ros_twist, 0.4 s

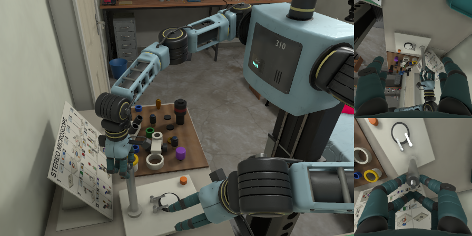R 573 2 223, 1 0 -100, 46 89 1, 19, tips 19 -17 131, 19 18 131, -19 5 126, -19 -4 126. L 444 274 347, 6 -54 -84, 99 12 0, 112, tips 19 66 131, 19 -66 131, -19 -66 131, -19 66 131. Base. Camera 623 567 811, -29 -75 -59, -93 36 1

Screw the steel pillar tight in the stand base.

right_twist: {linear: {x: 0.003, y: 0.009, z: 0.000}, angular: {x: 0.00, y: 0.00, z: 0.49}}
right_gripper: {position: 0.026}
right_thumb: {thumb_x: 0.002, thumb_y: -0.097, thumb_z: 0.050}
right_index: {index_x: 0.000, index_y: 0.125, index_z: 0.086}
right_middle: {middle_x: 0.000, middle_y: 0.091, middle_z: 0.065}
right_ring: {ring_x: 0.000, ring_y: -0.089, ring_z: 0.064}
left_twist: {linear: {x: 0.000, y: 0.000, z: 0.000}, angular: {x: 0.00, y: 0.00, z: 0.00}}
left_gripper: {position: 0.112}
left_thumb: {thumb_x: 0.000, thumb_y: 0.000, thumb_z: 0.000}
left_index: {index_x: 0.000, index_y: 0.000, index_z: 0.000}
left_middle: {middle_x: 0.000, middle_y: 0.000, middle_z: 0.000}
left_ring: {ring_x: 0.000, ring_y: 0.000, ring_z: 0.000}
cmd_vel: {linear: {x: 0.000, y: 0.000}, angular: {z: 0.000}}
